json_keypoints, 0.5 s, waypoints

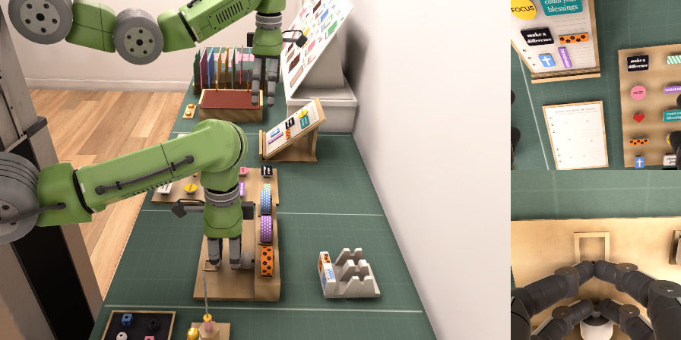R 367 -41 828, 3 0 -100, -13 99 0, 0, tips 18 -8 146, 18 5 146, -18 10 147, -18 -10 147. L 392 357 1015, 0 0 -100, 0 -100 0, 126, tips 18 74 147, 18 -74 147, -18 -74 147, -18 74 147. Base. Camera 480 -548 1386, -10 82 -56, 99 13 2
{"right": {"points": [362.8, -41.6, 947.8, 368.1, -51.3, 827.9, 365.5, -31.5, 827.9], "thumb": [18.4, -7.7, 145.9], "index": [18.4, 5.2, 146.0], "middle": [-18.4, 9.5, 147.0], "ring": [-18.4, -10.3, 146.8]}, "left": {"points": [391.8, 356.6, 1135.0, 391.7, 283.7, 1014.9, 391.8, 429.8, 1015.0], "thumb": [18.4, 74.0, 146.6], "index": [18.4, -74.1, 146.5], "middle": [-18.4, -74.1, 146.5], "ring": [-18.4, 74.1, 146.5]}, "base": [0.0, 0.0, 0.000]}

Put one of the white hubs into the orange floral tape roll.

{"right": {"points": [360.7, -57.9, 976.8, 366.1, -67.5, 856.9, 363.5, -47.7, 856.8], "thumb": [18.4, -5.9, 145.5], "index": [18.4, 1.3, 144.1], "middle": [-18.4, 1.7, 144.1], "ring": [-18.4, -3.8, 144.7]}, "left": {"points": [392.1, 356.5, 1134.8, 392.1, 283.7, 1014.7, 392.2, 429.8, 1015.0]}, "base": [-0.1, 0.3, -0.001]}
